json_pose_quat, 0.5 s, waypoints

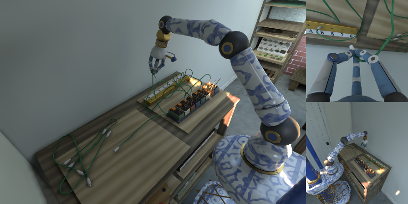R 678 -3 1094, 21 16 -96, 30 93 22, 2, tips 0 -14 147, 6 2 149, -7 1 149. Base. Camera 99 584 1537, 55 -55 -63, -72 -69 -3
{"arm": {"position": [0.678, -0.003, 1.094], "rotation": [0.089, 0.164, 0.977, 0.099], "gripper": 0.002, "thumb": [0.000, -0.014, 0.147], "index": [0.006, 0.002, 0.149], "middle": [-0.007, 0.001, 0.149]}, "base": [0.000, 0.000, 0.000]}

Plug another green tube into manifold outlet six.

{"arm": {"position": [0.710, -0.081, 1.019], "rotation": [0.043, 0.351, 0.932, 0.081], "gripper": 0.000, "thumb": [0.000, -0.007, 0.144], "index": [-0.008, -0.005, 0.142], "middle": [0.007, -0.004, 0.142]}}
